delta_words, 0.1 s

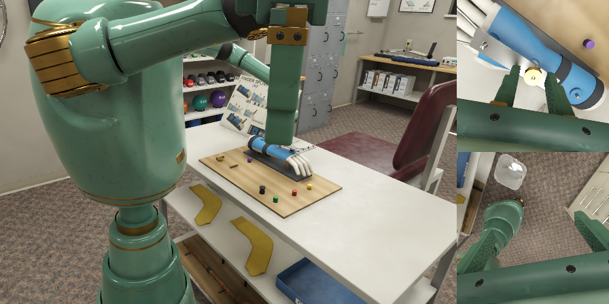R 52 85 284, 0 100 0, -18 0 -98, 110. L 225 486 1189, 0 100 1, -86 0 51, 36. Base. Camera 620, 1 42 91, 100 -3 0

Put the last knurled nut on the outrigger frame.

R right 0 L left 3 up 11 ccw 2 B500500500
